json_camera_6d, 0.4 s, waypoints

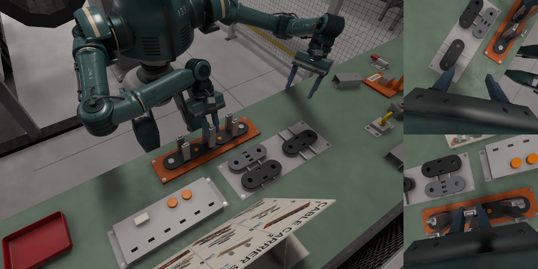R 35 -11 827, 22 85 48, -85 41 -33, 25. L 333 -152 852, -24 82 52, -78 -48 40, 70. Base. Camera 746, -1 -64 -77
{"right": {"position": [0.035, -0.011, 0.827], "rotation": [0.470, 0.334, -0.817, -0.854, 0.406, -0.326], "gripper": 0.025}, "left": {"position": [0.333, -0.152, 0.852], "rotation": [-0.575, 0.312, -0.757, -0.783, -0.478, 0.398], "gripper": 0.070}, "base": [0.000, 0.000, 0.000]}

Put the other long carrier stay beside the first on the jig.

{"right": {"position": [0.034, -0.011, 0.830], "rotation": [0.472, 0.337, -0.814, -0.854, 0.404, -0.328], "gripper": 0.014}, "left": {"position": [0.333, -0.152, 0.852], "rotation": [-0.575, 0.312, -0.757, -0.783, -0.478, 0.398], "gripper": 0.070}, "base": [0.000, 0.000, 0.000]}
